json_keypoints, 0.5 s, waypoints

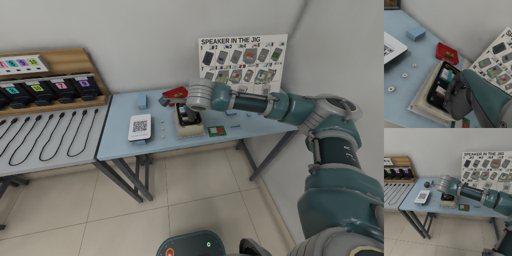R 540 -84 61, -1 1 -100, 100 -6 -1, 0, tips 18 41 106, 20 50 107, 7 44 65, -10 41 58, -22 41 52. Base. Camera 129 -17 496, 63 -11 -77, -18 -98 0
{"arm": {"points": [540.5, -85.7, 181.3, 529.8, -83.7, 61.4, 549.7, -84.8, 61.3], "thumb": [17.5, 40.8, 105.9], "index": [19.6, 50.1, 107.0], "middle": [6.9, 43.9, 65.2], "ring": [-9.8, 40.9, 57.6], "little": [-21.7, 41.1, 52.5]}, "base": [0.0, 0.0, 0.000]}

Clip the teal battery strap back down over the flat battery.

{"arm": {"points": [539.2, -84.5, 183.7, 527.9, -83.1, 63.8, 548.3, -84.2, 63.6], "thumb": [20.4, 60.8, 92.0], "index": [23.4, 32.0, 93.2], "middle": [6.9, 45.8, 61.2], "ring": [-10.7, 42.8, 55.6], "little": [-21.9, 41.9, 50.2]}}
